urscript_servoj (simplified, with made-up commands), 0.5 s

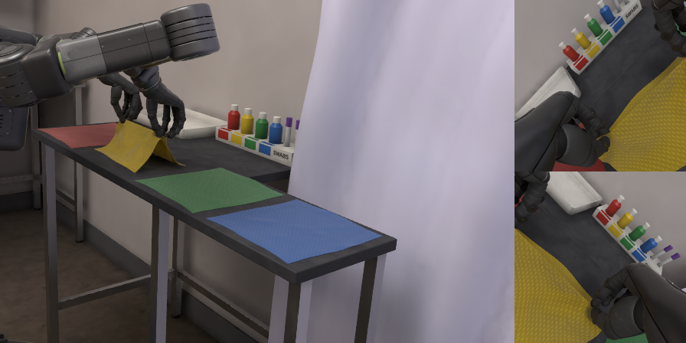R joints 122 38 -111 128 62 -67 86, 447 -84 88, -1 0 -100, 98 22 -1, 4, tips 16 43 122, 21 56 125, 5 67 124, -12 59 121, -27 61 110. L joints 92 43 -78 129 55 -88 73, 445 101 88, -1 0 -100, -98 19 1, 2, tips 16 -43 123, 21 -56 126, 4 -63 124, -12 -55 122, -28 -56 110. Torso joints 193. Base. Camera -351 -1377 445, 63 72 -28, 76 -64 7
right: servoj([2.1252, 0.6642, -1.9457, 2.2321, 1.0894, -1.1614, 1.4925])
right: rq_move(245)
right: set_thumb([0.016, 0.043, 0.122])
right: set_index([0.021, 0.056, 0.125])
right: set_middle([0.005, 0.067, 0.124])
right: set_ring([-0.012, 0.059, 0.121])
right: set_little([-0.027, 0.061, 0.110])
left: servoj([1.6006, 0.7520, -1.3695, 2.2572, 0.9668, -1.5333, 1.2657])
left: rq_move(251)
left: set_thumb([0.016, -0.043, 0.123])
left: set_index([0.021, -0.056, 0.126])
left: set_middle([0.004, -0.063, 0.124])
left: set_ring([-0.012, -0.055, 0.122])
left: set_little([-0.028, -0.056, 0.110])
set_torso([0.193])
set_base([0.000, 0.000, 0.0000])

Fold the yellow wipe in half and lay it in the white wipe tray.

right: servoj([2.2136, 0.6721, -1.9088, 2.2087, 1.1960, -1.1734, 1.4287])
right: rq_move(255)
right: set_thumb([0.017, 0.050, 0.120])
right: set_index([0.020, 0.051, 0.123])
right: set_middle([0.005, 0.068, 0.124])
left: servoj([1.6968, 0.7428, -1.3334, 2.2366, 1.0570, -1.5642, 1.2443])
left: rq_move(255)
left: set_thumb([0.016, -0.051, 0.119])
left: set_index([0.020, -0.045, 0.122])
left: set_ring([-0.012, -0.054, 0.122])
left: set_little([-0.027, -0.056, 0.110])
set_base([0.000, 0.000, 0.0002])
